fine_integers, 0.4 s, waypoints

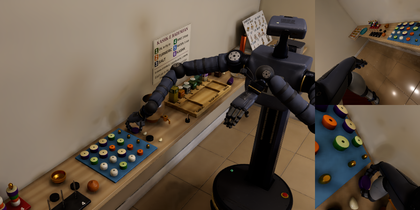R 513 -593 17, -23 -9 -97, 35 -94 0, 39, tips 15 21 124, 24 75 125, 6 74 125, -10 40 62, -21 39 56. L 545 15 367, 0 0 -100, -93 37 0, 96, tips 15 12 123, 21 -106 124, 4 -106 125, -13 -107 122, -28 -104 102. Base. Camera 1718 459 1192, -68 -50 -53, -60 80 1
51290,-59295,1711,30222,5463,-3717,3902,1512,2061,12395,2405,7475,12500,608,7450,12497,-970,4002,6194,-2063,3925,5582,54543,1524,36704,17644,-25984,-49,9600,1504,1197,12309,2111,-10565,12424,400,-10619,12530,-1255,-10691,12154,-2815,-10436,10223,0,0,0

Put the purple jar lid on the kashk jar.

51243,-59234,1883,30222,5461,-3722,2433,1691,4426,11756,2193,6098,12206,601,6163,12100,-961,4089,5765,-2061,3929,5276,54549,1524,36703,17677,-25965,-53,9600,1502,1197,12309,2111,-10565,12424,400,-10619,12530,-1256,-10691,12154,-2817,-10436,10223,-2,0,0
